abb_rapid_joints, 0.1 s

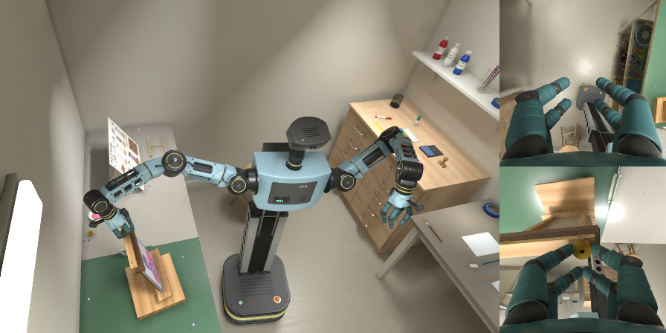R joints 26 113 -52 54 128 -103 115, 193 -680 419, -10 33 -94, -97 -23 2, 20, tips 19 -18 130, 19 17 131, -19 5 127, -19 -7 127. L joints 32 131 4 119 -46 87 -51, 339 335 612, 31 0 -95, 26 -96 9, 36, tips 19 26 131, 19 -26 131, -19 -26 131, -19 26 131. Torso joints 852. Base. Camera 998 -429 1589, -69 18 -70, 13 98 12
T_ROB_R: MoveAbsJ [26.4,112.8,-52.4,54.1,128.0,-102.7,114.7], vmax, fine, tool0;
T_ROB_R: g_MoveTo 19.5;
T_ROB_R: Set_thumb [18.8,-18.3,130.1];
T_ROB_R: Set_index [18.6,17.4,130.7];
T_ROB_R: Set_middle [-18.6,5.4,127.2];
T_ROB_R: Set_ring [-18.6,-6.7,127.4];
T_ROB_L: MoveAbsJ [31.9,131.0,3.8,118.8,-45.5,86.7,-50.6], vmax, fine, tool0;
T_ROB_L: g_MoveTo 35.6;
T_ROB_L: Set_thumb [18.7,26.1,130.8];
T_ROB_L: Set_index [18.6,-25.7,130.5];
T_ROB_L: Set_middle [-18.6,-25.7,131.5];
T_ROB_L: Set_ring [-18.6,25.6,131.3];
Set_torso [852.5];
Set_base [0.0,0.0,0.0];

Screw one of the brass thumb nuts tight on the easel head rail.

T_ROB_R: MoveAbsJ [24.1,113.6,-52.5,54.4,131.8,-100.3,140.8], vmax, fine, tool0;
T_ROB_R: g_MoveTo 5.1;
T_ROB_R: Set_thumb [18.8,-7.0,126.2];
T_ROB_R: Set_index [18.6,0.2,124.1];
T_ROB_R: Set_middle [-18.6,-0.4,123.6];
T_ROB_R: Set_ring [-18.6,-0.3,124.6];
T_ROB_L: g_MoveTo 36.3;
T_ROB_L: Set_thumb [18.7,26.3,130.7];
T_ROB_L: Set_index [18.6,-26.8,130.5];
T_ROB_L: Set_middle [-18.6,-25.6,131.5];
Set_base [-0.2,-0.1,0.0];
